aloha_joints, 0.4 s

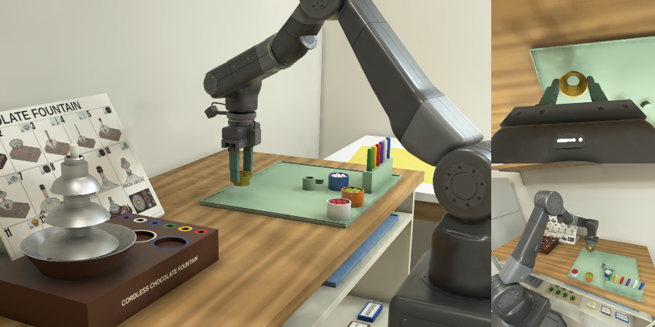R joints 17 53 62 0 66 -17, 638 -240 903, 0 0 -100, 1 -100 0, 54. Torso joints 441. Base. Camera -85 1093 1296, 46 -86 -23, -88 -47 0
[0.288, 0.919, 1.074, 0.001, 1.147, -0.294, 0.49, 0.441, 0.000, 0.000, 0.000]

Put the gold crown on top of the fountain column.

[0.133, 0.767, 1.154, 0.001, 1.221, -0.139, 0.39, 0.441, 0.000, 0.000, 0.000]
